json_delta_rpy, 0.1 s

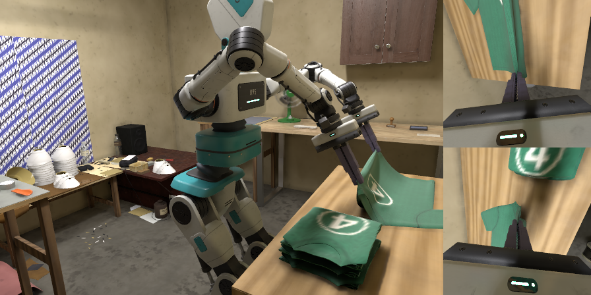R 540 -94 888, 48 0 -88, -88 -1 -48, 4. L 538 286 889, 48 0 -88, -88 0 -48, 3. Base. Camera 684 -1008 1212, -54 80 -24, 83 55 -4

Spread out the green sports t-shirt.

{"right": {"position": {"x": -6.2, "y": 0.0, "z": -6.2}, "rotation": {"roll": 0.0, "pitch": -0.5, "yaw": 0.0}}, "left": {"position": {"x": -6.2, "y": -0.3, "z": -6.2}, "rotation": {"roll": 0.0, "pitch": -0.5, "yaw": 0.0}}}
